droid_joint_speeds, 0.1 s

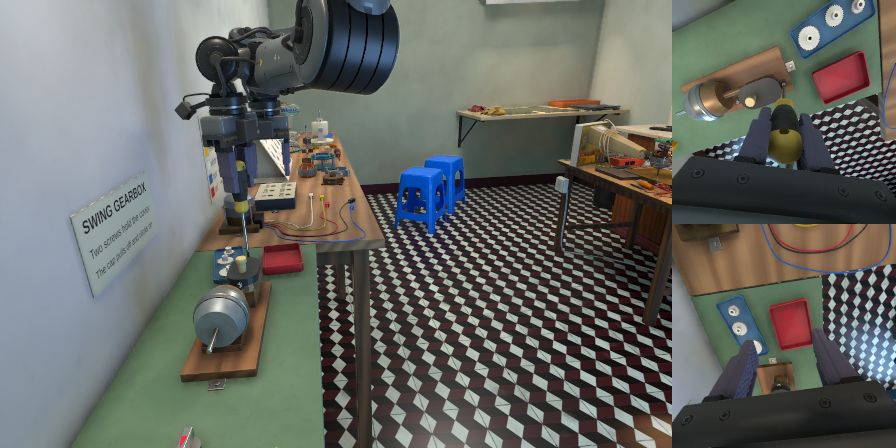R joints 9 40 -45 109 -83 -56 35, 270 -205 207, 1 0 -100, -100 -9 -1, 62. L joints 9 2 -66 92 70 -101 148, 300 -20 227, -1 0 -100, -47 -88 0, 30. Torso joints 729. Base. Camera 120 704 409, 1 -94 -35, -100 1 -4

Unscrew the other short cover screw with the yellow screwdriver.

[0.00, 0.00, 0.00, 0.00, 0.00, 0.00, 0.00, 0.34, -0.19, 0.07, 0.24, 0.20, -1.01, 0.09, -0.98, 1.00, 0.000, 0.000, 0.000, 0.00]
